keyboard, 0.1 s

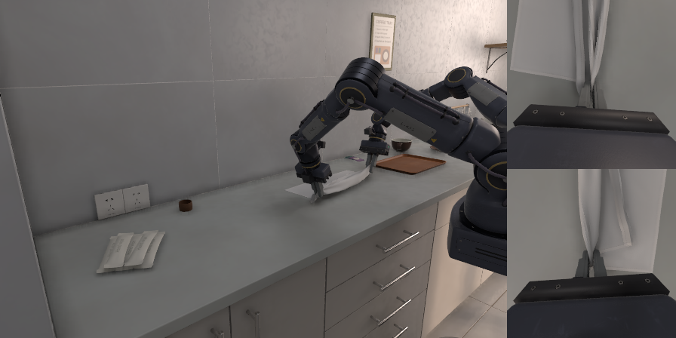R 480 395 1351, -28 91 -31, -73 1 68, 7. L 216 395 1084, 29 91 30, 73 0 -69, 5. Base. Camera 430, -1 27 96, 100 3 0

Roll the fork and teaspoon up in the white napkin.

R> r3 w1 k5 j5 L> r3 s2 i5 l5 z2
